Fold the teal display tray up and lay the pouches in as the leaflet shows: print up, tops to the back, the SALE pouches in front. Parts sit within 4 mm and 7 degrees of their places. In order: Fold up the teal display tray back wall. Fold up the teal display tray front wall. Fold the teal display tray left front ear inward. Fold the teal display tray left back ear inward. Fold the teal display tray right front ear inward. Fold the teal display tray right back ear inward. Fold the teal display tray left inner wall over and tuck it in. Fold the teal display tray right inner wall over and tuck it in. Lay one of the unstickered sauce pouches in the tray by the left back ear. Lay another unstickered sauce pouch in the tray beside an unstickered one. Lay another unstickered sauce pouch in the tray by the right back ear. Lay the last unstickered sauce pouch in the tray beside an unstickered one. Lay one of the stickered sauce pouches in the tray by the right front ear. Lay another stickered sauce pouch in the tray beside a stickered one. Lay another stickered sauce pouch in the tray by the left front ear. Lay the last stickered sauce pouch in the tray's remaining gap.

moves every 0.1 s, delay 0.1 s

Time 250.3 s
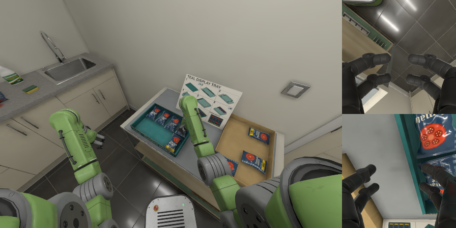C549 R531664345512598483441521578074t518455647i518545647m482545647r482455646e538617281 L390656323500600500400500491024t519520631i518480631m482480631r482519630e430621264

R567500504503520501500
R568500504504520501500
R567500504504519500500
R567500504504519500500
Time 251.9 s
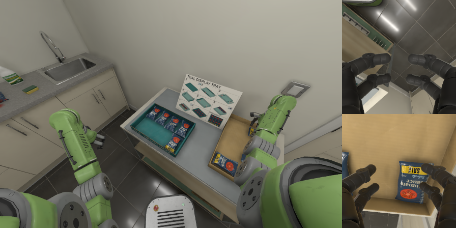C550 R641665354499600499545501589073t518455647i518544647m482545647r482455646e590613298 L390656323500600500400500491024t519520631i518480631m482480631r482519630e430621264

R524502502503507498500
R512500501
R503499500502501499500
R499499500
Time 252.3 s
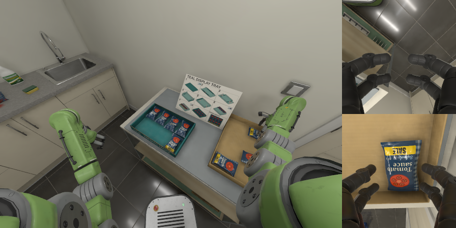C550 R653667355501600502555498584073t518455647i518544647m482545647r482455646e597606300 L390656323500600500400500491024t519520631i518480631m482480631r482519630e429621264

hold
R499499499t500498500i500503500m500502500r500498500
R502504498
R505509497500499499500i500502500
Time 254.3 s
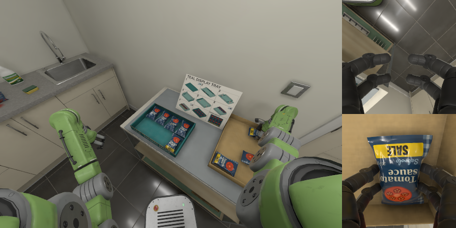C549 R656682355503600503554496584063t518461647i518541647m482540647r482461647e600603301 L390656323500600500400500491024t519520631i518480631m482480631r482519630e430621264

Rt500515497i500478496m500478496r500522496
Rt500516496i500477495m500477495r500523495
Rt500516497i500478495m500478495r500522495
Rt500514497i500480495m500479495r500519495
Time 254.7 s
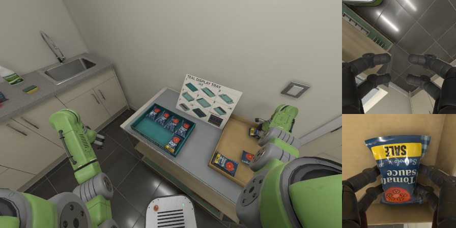C549 R656681355503600503554496584046t518469645i518532646m482531645r482472645e600602301 L390656323500600500400500491024t519520631i518480631m482480631r482519630e430621264

R499497498t500510499i500485497m500485498r500512498
R498492498t500506500i500490499m500490499r500507500
R498482498500499500500t500504501i500493500m500494500r500503501
R497469499t500503500i500495500m500496500r500502500
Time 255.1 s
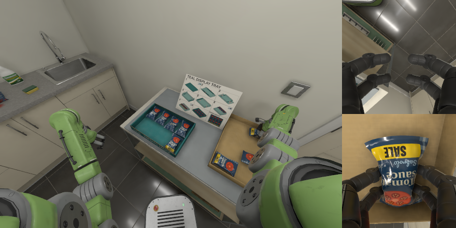C550 R656680355502600503554496584039t518473646i518528646m482526646r482476645e599604300 L390656323500600500400500491024t519520631i518480631m482480631r482519630e429621263

R487463498500497500500i500496500m500496500r500502500
R469466496500493500500t500504499m500496499
R452476495500488500500t500503500i500496499m500497499r500502500
R438485495499484501500i500496499
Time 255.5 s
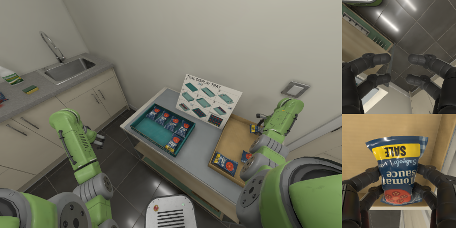C550 R647667354503600504547495588043t519471647i518530647m482529647r482473647e593612297 L389656323500600500400500491024t519520631i518480631m482480631r482519630e429621264

R430492494498483501500t500503500i500496499r500502500
R429496494498482501500t500503499i500496499m500496499
R429499494499482501500r500502499
R429499494499482501500i500496499
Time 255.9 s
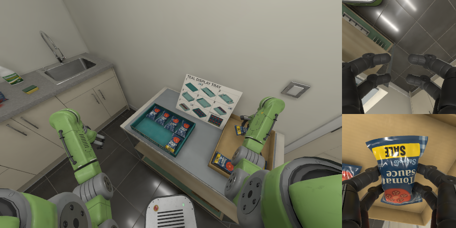C550 R619664352502600504523496597046t519470647i518532647m482531647r482472647e577625291 L390656323500600500400500491024t519520631i518480631m482480631r482519630e430621264

R429499496498482501500m500496499
R429500499498482501500
R429500500499482501500
R430499501499481501500i500496499
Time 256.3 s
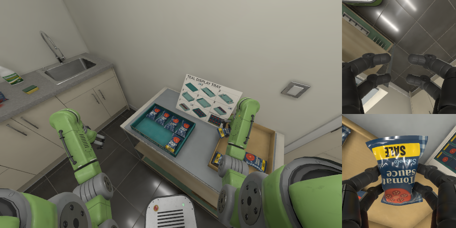C549 R589664351502600503497497600046t519470647i518532647m482531647r482471647e562630284 L390656323500600500400500491024t519520631i518480631m482480631r482519630e430621264

R429499501499481501500
R429500501499482501500
R429500501499482501500
R429499501499482501500
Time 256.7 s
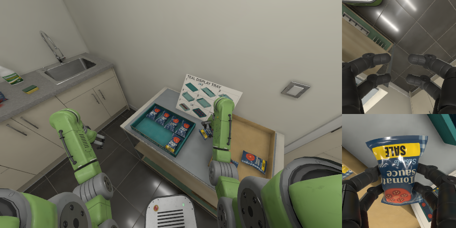C549 R559665352501600502471498596047t519470647i518532647m482531647r482471647e551631280 L390656323500600500400500491024t519520631i518480631m482480631r482519630e430621264

R429499501499482501500
R429499501500482501500
R429499501500482501500
R429498501500482501500
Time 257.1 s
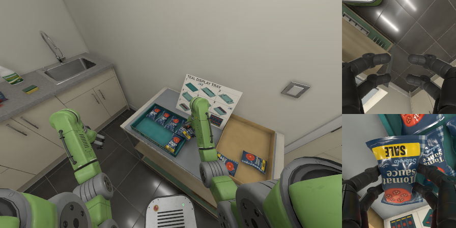C549 R529665353501600501447500585047t519470647i518532647m482532647r482471647e541631281 L390656323500600500400500491024t519520631i518480631m482480631r482519630e430621264

R431500501499482501500
R433502501500482501500
R439505501500484501500
R446509500500486501500
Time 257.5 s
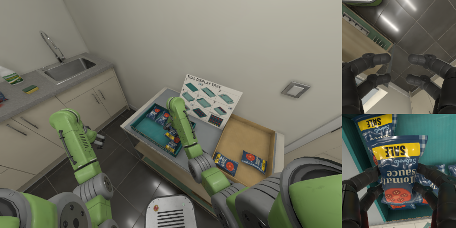C550 R501666353501600500427501568047t519470647i518533647m482532647r482471647e530630286 L390656323500600500400500491024t519520631i518480631m482480631r482519630e430621264

R456510500500489501500
R468508500501492501500
R482504499501495501500
R493500499
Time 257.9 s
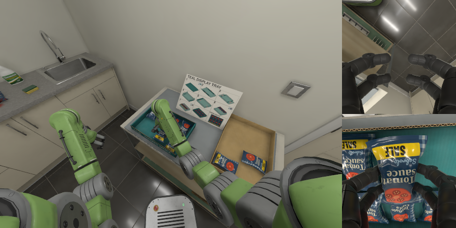C550 R484671354501600500418501557047t519470647i518533647m482532647r482471647e521630290 L390656323500600500400500491024t519520631i518480631m482480631r482519630e431621263

hold
hold
hold
R501506499
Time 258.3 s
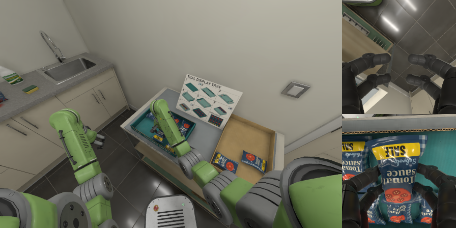C550 R483671354501600500417501556047t519470647i518533647m482532647r482471647e520630290 L390656323500600500400500491024t519520631i518480631m482480631r482519630e430621264

R501513498500499501500
R501519497
R502520498
R501516498
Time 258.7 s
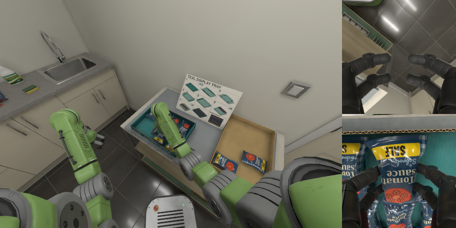C550 R483677353500600500417500556047t519470647i518533647m482532647r482471647e521632289 L390656323500600500400500491024t519520631i518480631m482480631r482519630e431621264

R501509499
R501503499
hold
Rm500496500
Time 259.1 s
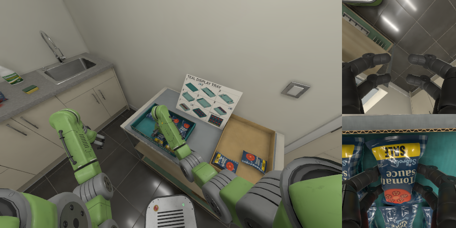C549 R483681353500600500417500556047t519470647i518532647m482531647r482471647e522633288 L390656323500600500400500491024t519520631i518480631m482480631r482519630e430621264

R501500499
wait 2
Rt500503500r500503500
Rt500498500i500500499m500500499r500498500
Rt500491500i500507500m500507500r500490500
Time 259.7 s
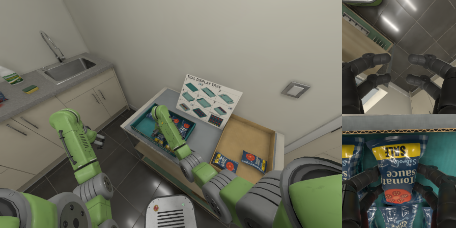C549 R483681353500600500417500556047t519469647i518533647m482532647r482470647e522633288 L390656323500600500400500491024t519520631i518480631m482480631r482519630e430621264

Rt500487500i500511500m500512500r500486500
R501500499t500489500i500510500m500511500r500487500
R501500499t500493499m500509499r500492499
Rt500498499m500503499r500497499
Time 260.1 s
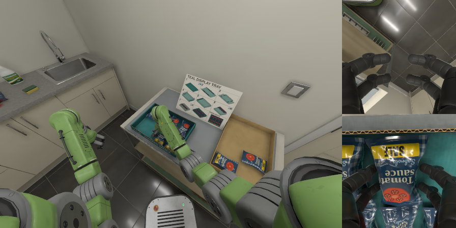C549 R483681353500600500417500556071t519456647i518543647m482543647r482457647e522633288 L390656323500600500400500491024t519520631i518480631m482480631r482519630e430621264

hold
Rm500499500
hold
R501496499
R501488499
R501477499
